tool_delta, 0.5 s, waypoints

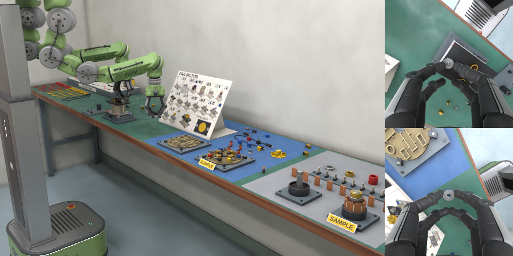R -185 531 1894, -1 100 -1, -99 -1 -15, 17, tips 19 -16 147, 18 16 146, -18 6 143, -18 -6 143. L -383 505 2171, 0 100 -1, -95 0 31, 12, tips 18 14 147, 18 -14 147, -18 -14 147, -18 14 147. Base. Camera 641, 0 30 95, 100 2 0

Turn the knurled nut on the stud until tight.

R500500500500500500485t500512495i499482493m500494497r500506497 L501494509500500542501t500500500i500500500m500500500r500500500 B500500500
